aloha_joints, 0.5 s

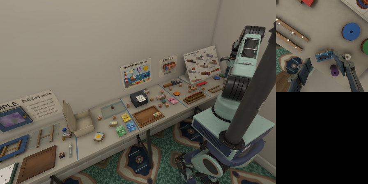R joints 61 60 7 62 -7 59 -104, 377 -536 873, -1 1 -100, 77 -63 -2, 66. Torso joints 380. Base. Camera -219 574 1519, 76 -29 -58, -42 -90 -11
[1.056, 1.041, 0.121, 1.086, -0.125, 1.038, -1.814, 0.48, 0.380, 0.000, 0.000, 0.000]

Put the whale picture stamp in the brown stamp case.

[1.064, 1.061, 0.126, 1.066, -0.129, 1.025, -1.841, 0.48, 0.380, 0.000, 0.000, 0.000]
